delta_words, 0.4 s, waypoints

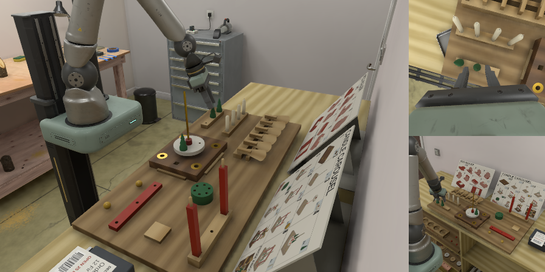R 20 429 1034, 39 92 -3, -15 3 -99, 38. Base. Camera 1381, -1 48 88, 100 1 0

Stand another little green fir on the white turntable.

R right 8 down 30 near 1 tipleft 1 B500500500
